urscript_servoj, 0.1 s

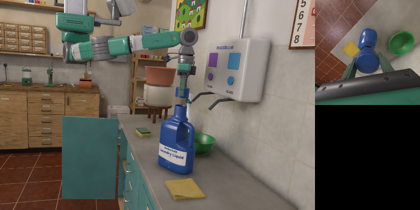R joints 74 94 -78 60 87 -102 -166, 450 -449 1179, 0 0 -100, 47 88 0, 57. Torso joints 311. Base. Camera 78 -1353 1311, 28 94 -20, 96 -27 8
servoj([1.2951, 1.6341, -1.3700, 1.0487, 1.5238, -1.7770, -2.8992])
rq_move(123)
set_torso([0.311])
set_base([0.000, 0.000, 0.0000])

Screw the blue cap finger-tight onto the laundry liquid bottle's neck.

servoj([1.2963, 1.6331, -1.3708, 1.0525, 1.5225, -1.7757, -2.8977])
rq_move(146)
